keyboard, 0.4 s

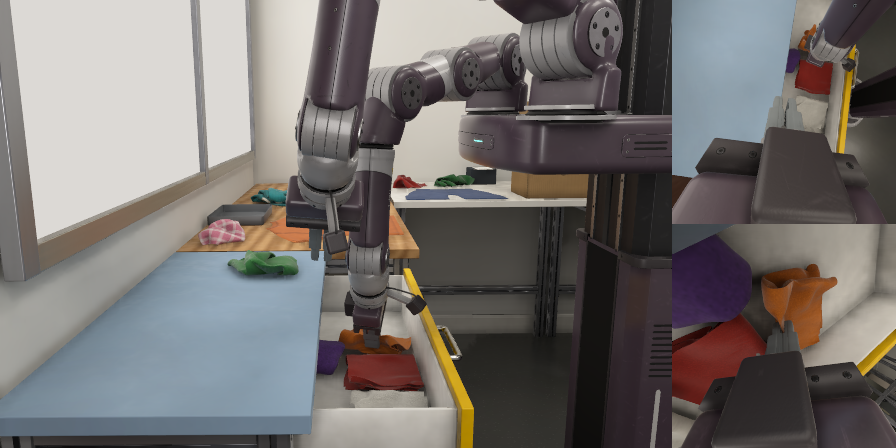R 67 430 1033, 7 87 49, 22 -49 85, 3. L -22 186 776, -7 76 65, 100 8 0, 6. Base. Camera 1136, 0 19 98, 100 1 0

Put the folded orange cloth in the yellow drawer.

R> a2 f3 s5 i1 e6 j1 x3 L> z2
